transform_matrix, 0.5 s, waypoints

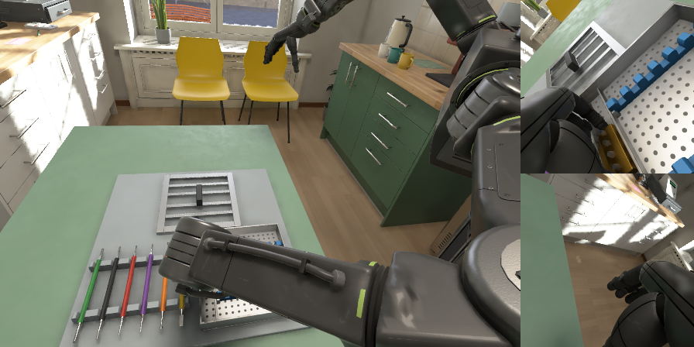R 545 -12 261, 0 0 -100, 100 0 0, 81, tips 13 -10 103, 18 89 104, 3 90 105, -11 90 102, -24 88 86. L 373 491 30, -2 4 -100, -71 70 5, 31, tips 12 -9 104, 12 -68 105, 5 -38 54, -8 -35 48, -18 -35 44. Base. Camera 170 693 481, 39 -69 -61, -83 -55 9
right matrix: 0.000 1.000 -0.002 0.545 1.000 0.000 -0.002 -0.012 -0.002 -0.002 -1.000 0.261; gripper: 0.081; thumb: 0.013 -0.010 0.103; index: 0.018 0.089 0.104; middle: 0.003 0.090 0.105; ring: -0.011 0.090 0.102; little: -0.024 0.088 0.086
left matrix: -0.700 -0.714 -0.022 0.373 -0.714 0.699 0.043 0.491 -0.016 0.046 -0.999 0.030; gripper: 0.031; thumb: 0.012 -0.009 0.104; index: 0.012 -0.068 0.105; middle: 0.005 -0.038 0.054; ring: -0.008 -0.035 0.048; little: -0.018 -0.035 0.044
base: 0.000 0.000 0.000

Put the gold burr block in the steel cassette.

right matrix: 0.000 1.000 -0.002 0.545 1.000 0.000 -0.002 -0.011 -0.002 -0.002 -1.000 0.261
left matrix: -0.701 -0.712 -0.028 0.372 -0.713 0.700 0.046 0.491 -0.013 0.052 -0.999 0.029; gripper: 0.033; thumb: 0.012 -0.008 0.105; index: 0.012 -0.069 0.106; ring: -0.008 -0.034 0.049; little: -0.018 -0.035 0.043
